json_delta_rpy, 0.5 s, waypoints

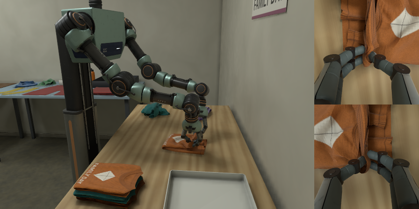R 561 -62 49, -4 34 -94, 100 2 -3, 0, tips 0 -8 143, 12 9 145, -12 9 145. L 562 63 48, -4 -33 -94, -100 2 4, 4, tips 0 10 144, 12 -10 146, -12 -11 146. Base. Camera 769 -1148 565, -32 91 -28, 95 32 -3

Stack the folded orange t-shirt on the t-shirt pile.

{"right": {"position": {"x": 9.0, "y": -1.1, "z": -0.5}, "rotation": {"roll": 1.0, "pitch": -4.4, "yaw": -1.7}, "grip": 0.19, "thumb": {"thumb_x": 0.0, "thumb_y": -13.4, "thumb_z": 2.6}, "index": {"index_x": 0.0, "index_y": 11.2, "index_z": 1.7}, "middle": {"middle_x": 0.0, "middle_y": 10.8, "middle_z": 1.2}}, "left": {"position": {"x": 9.9, "y": 1.1, "z": -0.8}, "rotation": {"roll": -1.2, "pitch": -4.7, "yaw": 2.0}, "grip": 0.19, "thumb": {"thumb_x": 0.0, "thumb_y": 11.2, "thumb_z": 1.5}, "index": {"index_x": 0.0, "index_y": -9.5, "index_z": 0.7}, "middle": {"middle_x": 0.0, "middle_y": -8.9, "middle_z": 0.7}}}
